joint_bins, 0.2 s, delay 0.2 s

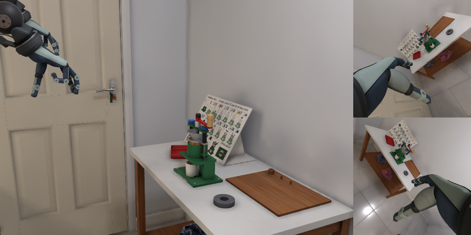R joints 162 36 61 106 75 -24 -25, 454 -193 465, 0 0 -100, 100 0 0, 81, tips 13 -11 103, 20 89 104, 5 90 105, -9 34 56. L joints 156 18 50 66 75 -37 -47, 534 203 538, 0 0 -100, -100 0 0, 81, tips 13 11 103, 20 -89 104, 5 -89 105, -9 -34 55. Torso joints 710. Base. Camera 203 -1069 609, 57 79 -24, 81 -58 0

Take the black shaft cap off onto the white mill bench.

129 128 128 129 128 128 128 255 128 128 128 128 128 128 128 128 128 128 128 128 129 129 128 129 128 128 128 255 128 128 128 128 128 128 128 128 128 128 128 128 128 164 138 125
